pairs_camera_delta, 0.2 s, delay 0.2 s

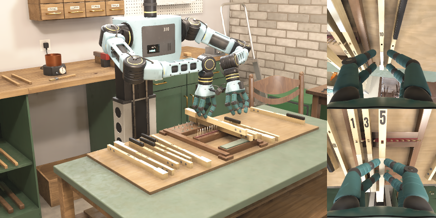R 177 22 1816, 0 96 26, -78 17 -60, 6, tips 19 -10 130, 19 12 131, -19 12 130, -19 -10 130. L 333 9 1851, 19 98 -6, 78 -11 62, 22, tips 19 19 131, 19 -19 131, -19 -19 131, -19 19 131. Base. Camera 652, -2 -96 -29

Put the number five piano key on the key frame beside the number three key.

R: position x=+0 y=+7 z=+4 rotation rx=-1.9 ry=-0.7 rz=-1.5 grip=-6 thumb thumb_x=+0 thumb_y=+25 thumb_z=-15 index index_x=+0 index_y=-37 index_z=-25 middle middle_x=+0 middle_y=-35 middle_z=-24 ring ring_x=+0 ring_y=+34 ring_z=-23 | L: position x=+0 y=+0 z=+0 grip=+1 thumb thumb_x=+0 thumb_y=+0 thumb_z=+0 index index_x=+0 index_y=+0 index_z=+0 middle middle_x=+0 middle_y=+0 middle_z=+0 ring ring_x=+0 ring_y=+0 ring_z=+0 | base forward=+0 left=+0 turn_left=+0.0
